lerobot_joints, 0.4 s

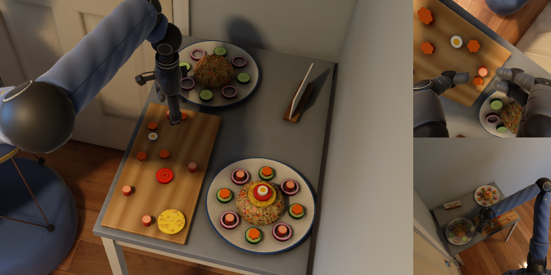R joints -7 129 16 127 -68 34 73, 534 -458 54, 1 2 -100, 35 94 2, 47, tips 0 -35 158, 15 34 160, -15 34 160. Torso joints 388. Base. Camera 55 -1270 1181, 36 48 -80, 81 -58 2
{"j1.pos": -7.3, "j2.pos": 128.6, "j3.pos": 16.5, "j4.pos": 127.1, "j5.pos": -68.3, "j6.pos": 33.5, "j7.pos": 72.6, "grip.pos": 31, "thumb_x.pos": 0.0, "thumb_y.pos": -35.4, "thumb_z.pos": 158.2, "index_x.pos": 15.2, "index_y.pos": 34.1, "index_z.pos": 159.8, "middle_x.pos": -15.2, "middle_y.pos": 34.0, "middle_z.pos": 160.0, "t1.pos": 388.2, "forward.pos": 0.0, "left.pos": 0.0, "turn_left.pos": 0.0}

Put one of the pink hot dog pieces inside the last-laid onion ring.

{"j1.pos": -7.8, "j2.pos": 128.4, "j3.pos": 16.4, "j4.pos": 127.3, "j5.pos": -68.0, "j6.pos": 32.8, "j7.pos": 72.8, "grip.pos": 27, "thumb_x.pos": 0.0, "thumb_y.pos": -31.9, "thumb_z.pos": 158.2, "index_x.pos": 15.2, "index_y.pos": 30.1, "index_z.pos": 159.7, "middle_x.pos": -15.2, "middle_y.pos": 30.1, "middle_z.pos": 160.0, "t1.pos": 388.2, "forward.pos": 0.1, "left.pos": 0.0, "turn_left.pos": 0.0}
